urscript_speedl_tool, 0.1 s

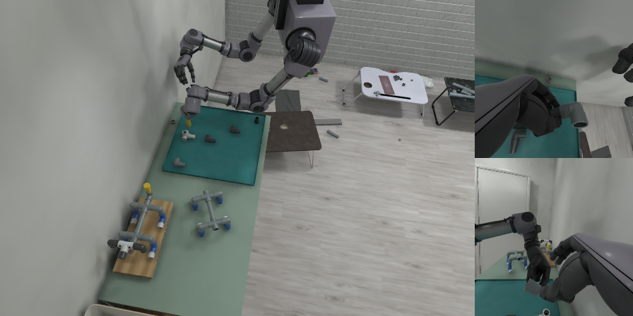R -217 1119 1268, 29 70 -65, -49 -47 -73, 55, tips 15 12 125, 24 82 125, 5 81 125, -11 40 66, -27 38 60. L -191 1218 1185, 39 54 74, 81 -58 0, 8, tips 14 -35 123, 22 -63 125, 5 -52 123, -12 -42 56, -28 -39 51. Base. Camera 1428, 2 82 57, 100 -3 0

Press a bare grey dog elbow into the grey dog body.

speedl(in_tool([-0.009, -0.007, 0.047, 0.01, -0.10, -0.04]), a=5) # right
rq_move(110) # right
set_thumb([0.000, 0.000, 0.000]) # right
set_index([0.000, 0.000, 0.000]) # right
set_middle([0.000, 0.000, 0.000]) # right
set_ring([0.000, 0.000, 0.000]) # right
set_little([0.000, 0.000, 0.000]) # right
speedl(in_tool([0.147, 0.028, -0.002, -0.27, 0.03, 0.56]), a=5) # left
rq_move(255) # left
set_thumb([0.014, -0.008, -0.005]) # left
set_index([0.000, 0.014, -0.002]) # left
set_middle([0.000, 0.000, 0.000]) # left
set_ring([-0.001, -0.010, 0.001]) # left
set_little([0.000, 0.000, 0.000]) # left
set_base([0.000, 0.000, 0.00])
